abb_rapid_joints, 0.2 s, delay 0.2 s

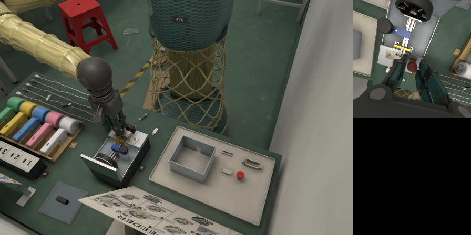R joints 100 47 80 116 93 84 81, 691 -144 130, 0 0 -100, -22 -98 0, 29. Torso joints 610. Base. Camera 1140 167 815, -59 -13 -79, -17 98 -4
MoveAbsJ [99.9,46.6,80.1,116.1,93.2,84.2,81.4], vmax, fine, tool0;
g_MoveTo 29.4;
Set_torso [610.3];
Set_base [0.0,0.0,0.0];

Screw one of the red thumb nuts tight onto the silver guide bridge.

MoveAbsJ [98.7,46.8,81.5,116.1,92.8,84.8,33.5], vmax, fine, tool0;
Set_torso [611.3];
Set_base [0.1,0.0,0.0];
